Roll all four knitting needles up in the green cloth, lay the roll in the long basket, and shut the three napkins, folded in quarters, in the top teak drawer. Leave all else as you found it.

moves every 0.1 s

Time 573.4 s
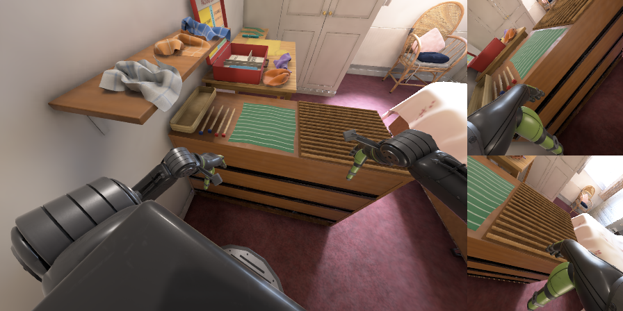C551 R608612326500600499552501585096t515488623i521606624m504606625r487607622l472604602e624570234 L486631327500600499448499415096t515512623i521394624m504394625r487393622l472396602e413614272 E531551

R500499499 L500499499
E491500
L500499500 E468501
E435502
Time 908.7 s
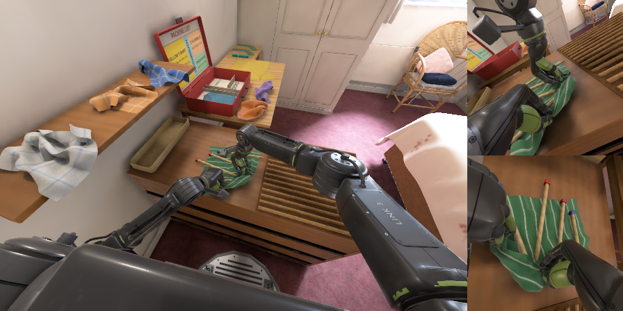C550 R509649350530587460447550569000t515545622i521556625m504556624r487553622l472554609e560576301 L487646332521597509473514405000t514462625i521449626m504451626r488453622l472451609e409620261 E512550

R503495495502502501500
R505492492503504502500
R506491490504505503500
R506490490505505504500
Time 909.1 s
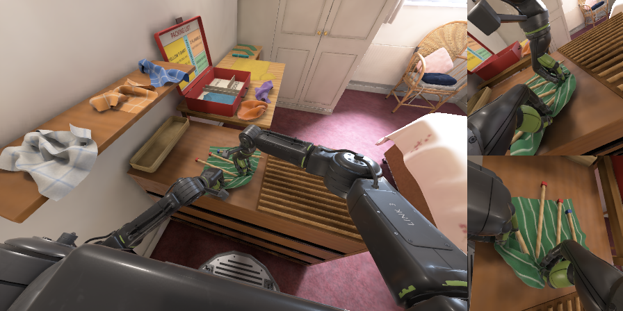C550 R511647348526589463450545574000t515545622i521556625m504556624r487553622l472554609e568575300 L487646332521597509473514405000t514462625i521449626m504451626r488453622l472451609e410620261 E512550

R505490489505505504500
R505491490504504503500
R504492492503503502500e514495498
R503495495e508495499
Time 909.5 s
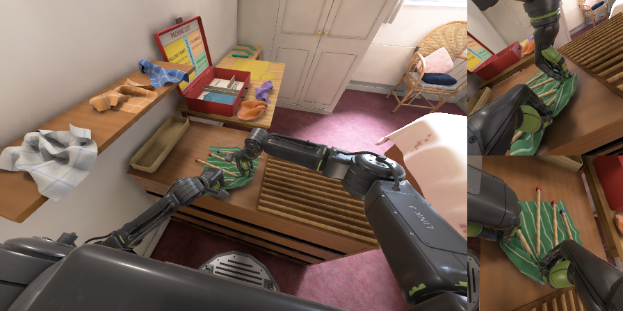C550 R512643344520593468452538579000t515545622i521556625m504556624r487553622l472554609e577574299 L487646332521597509473514405000t514462625i521449626m504451626r488453622l472451609e409620261 E512550

R502498497500501501500
R500499499
R500499499
hold
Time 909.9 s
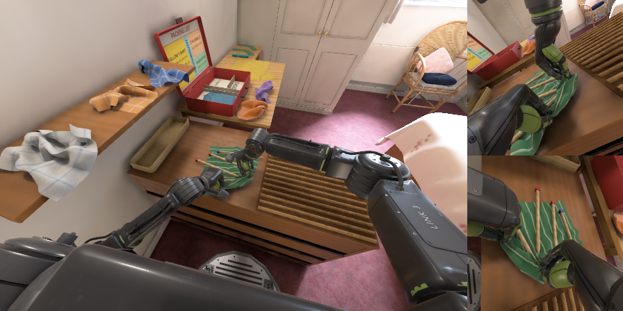C550 R512643344518593467453537580000t515545622i521556625m504556624r487553622l472554609e578573298 L487646332521597509473514405000t514462625i521449626m504451626r488453622l472451609e409620261 E512550

hold
hold
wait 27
R502499496501502501500 L500499499
R503498494502504503500
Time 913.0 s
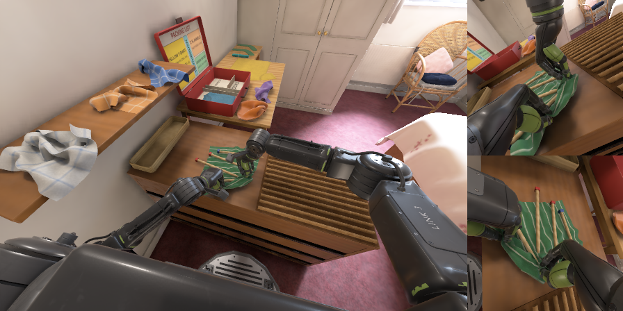C550 R513643343517593468454536581000t515545622i521556625m504556624r487553622l472554609e579573298 L487646332521597509473514405000t514462625i521449626m504451626r488453622l472451609e409619261 E512550

R504498492503505505500 L499499498500501499500
R504498491503506505500 L499499498500501498500
R505498490503507506500 L499499498500501498500
R505498489503508506500 L499499499500501498500
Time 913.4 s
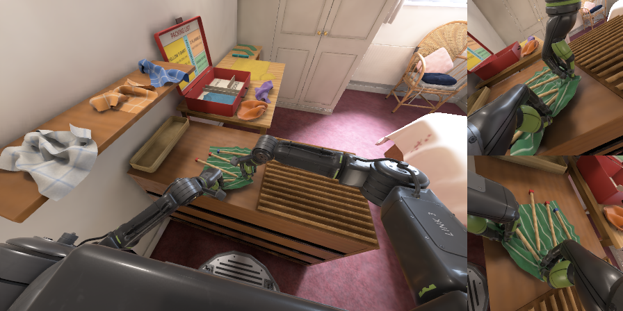C550 R514642340508595471459530586000t515545622i521556625m504556624r487553622l472554609e586575295 L486646332523597508473514405000t514462625i521449626m504451626r488453622l472451609e408619261 E512550

R505498488504508507500 L499499499
R505498487504508507500 L499499498500501499500
R505499487504508506500 L499499498500501498500
R504499488504508506500 L499499498500501498500
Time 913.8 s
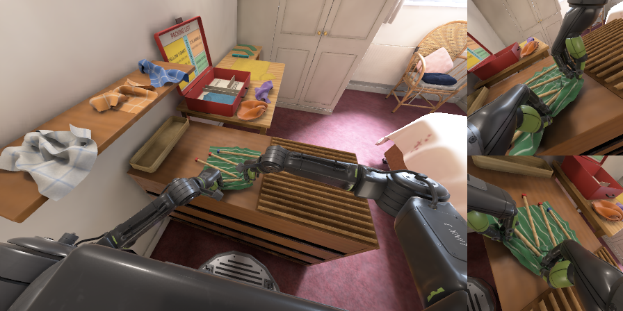C550 R515642335494597477468520593000t515545622i521556625m504556624r487553622l472554609e594578289 L485646332526596508472515405000t514462625i521449626m504451626r488453622l472451609e406618260 E512550

R503499488504508506500 L499499498500501498500
R502499488504507505500 L499499498500502498500
R501499488504507505500 L499499498
R501500488504507504500 L498500498500501499500
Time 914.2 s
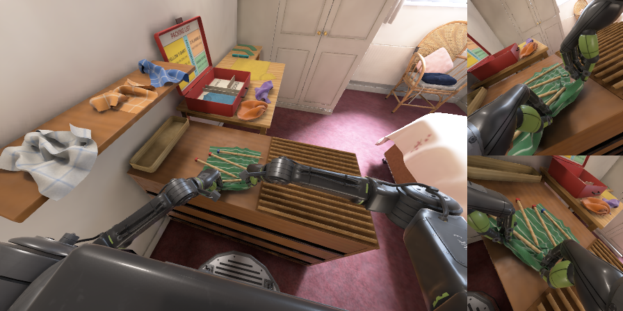C550 R516642331484598485478511597000t515545622i521556625m504556624r487553622l472554609e599582284 L485646331528596507470516406000t514462625i521449626m504451626r488453622l472451609e404616260 E512550

R501501487505507504500e508508489 L499500498500501498500
R501501487505507504500 L499500498500501498500
R500502487505507504500 L499500497500502499500
R500502487506507503500 L499500497500502499500
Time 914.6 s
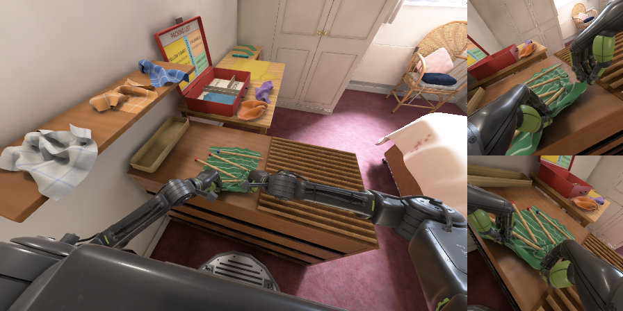C550 R516643326477597495489503599000t515545622i521556625m504556624r487553622l472554609e602586278 L485646331530595506468516407000t514462625i521449626m504451626r488453622l472451609e402615259 E512550

R499502487507507503500 L499500497
R499503487506507503500 L499500497500501499500
R499504487506507502500 L499500497500502498500
R498503488506507502500 L498501497
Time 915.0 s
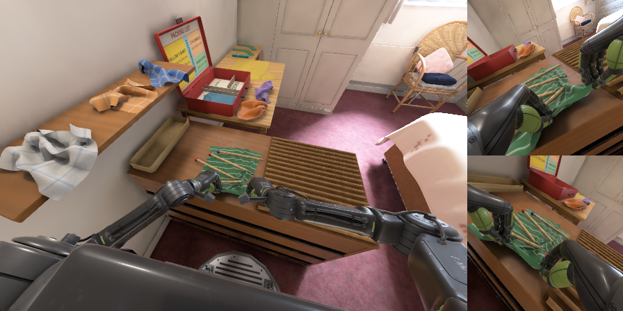C550 R515644321474596507499493600000t515545622i521556625m504556624r487553622l472554609e603594273 L484647329533594505466517407000t514462625i521449626m504451626r488453622l472451609e400614258 E512550

R497503488506506501500 L498501498500501499500
R497504488506506501500 L499501497
R497505488506506500500 L500501496501501500500
R497505488506505500500e493513492 L500501496
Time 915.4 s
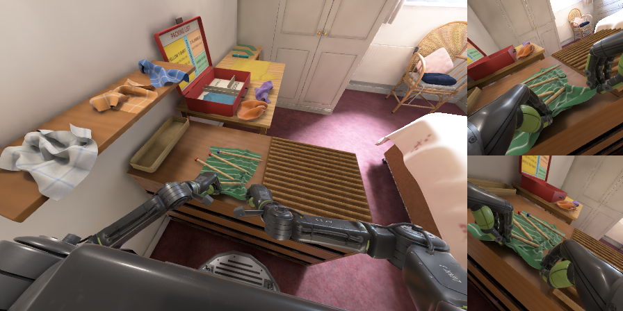C550 R514646317474595517508485599000t515545622i521556625m504556624r487553622l472554609e600601268 L484648328533594505466517408000t514462625i521449626m504451626r488453622l472451609e399613257 E512550

R496506488507505499500e492513493 L499502496501501500500
R495506488507505499500 L499503496501501499500
R495507488507505499500 L499503496501501499500
R496506490506505499500 L499503496502500500500
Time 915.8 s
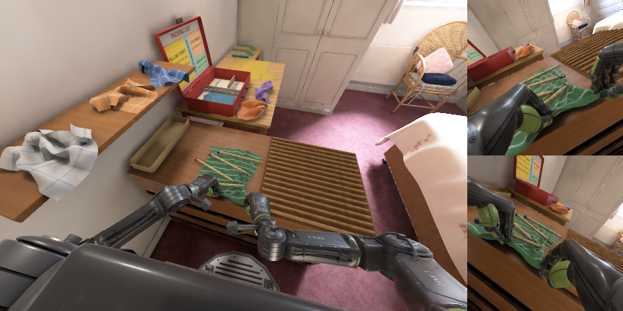C550 R512649312477593530516474595000t515545622i521556625m504556624r487553622l472554609e597607264 L483649327534594507464519409000t514462625i521449626m504451626r488453622l472451609e397613255 E512550

R496505491505504499500 L499502497
R498504494504503499500 L499501497
R499502496 L500500498500501500500
hold
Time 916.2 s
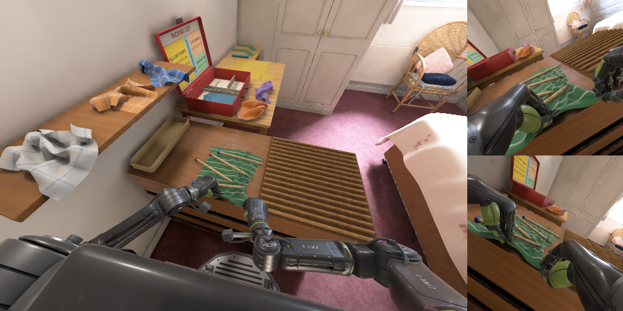C550 R511650310479592534519469593000t515545622i521556625m504556624r487553622l472554609e593610262 L483650326534594507464520409000t514462625i521449626m504451626r488453622l472451609e397612254 E512550

hold
R501500500
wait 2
L500500501
R501500501
hold
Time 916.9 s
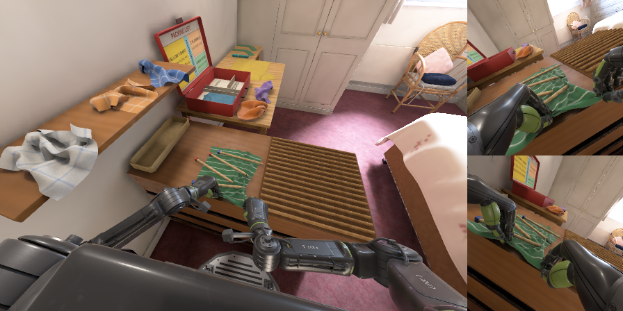C550 R511651310479592534519469593000t515545622i521556625m504556624r487553622l472554609e593610262 L483650326534594507464520409000t514462625i521449626m504451626r488453622l472451609e397612254 E512550

hold
hold
R501499499
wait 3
Lt501491497i500506498m500502498r500499500
Lt501496498i500501499m500498499r500495500l500496500
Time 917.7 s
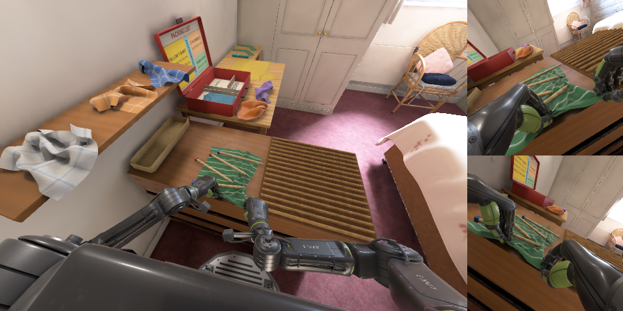C550 R512651310479592534519469593000t515545622i521556625m504556624r487553622l472554609e594610261 L483650326534594507464520409000t514462625i521449626m504451626r488453622l472451609e397612254 E512550

Lt501500499i500495500m500493499r500490500l500492500
Lt500502500i500493500m500492500r500490500l500490500
Li500491499l500494500
Li500493499l500496500
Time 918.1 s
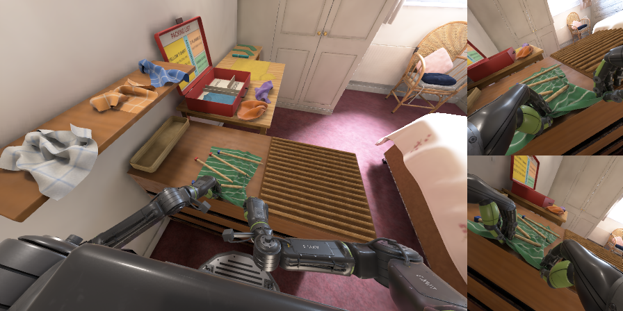C550 R512651310479592534519469593000t515545622i521556625m504556624r487553622l472554609e594610261 L483650326534594507464520409006t515464625i521443625m504442626r488442622l472441609e397612254 E512550

Li500497500
hold
L500499500t500504500i500498500m500497500r500496500l500496500
hold
hold
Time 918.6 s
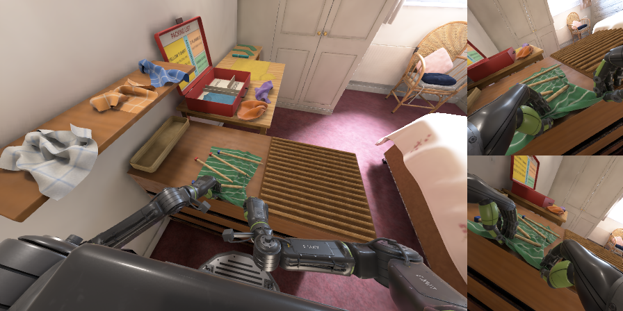C550 R511651310479592534519469593000t515545622i521556625m504556624r487553622l472554609e594610261 L483650326534594507464520409012t514467625i521440625m504440626r488439622l472437609e397612254 E512550

hold
Lt501503500i500496500m500496500r500497500l501497500
L500499500
hold
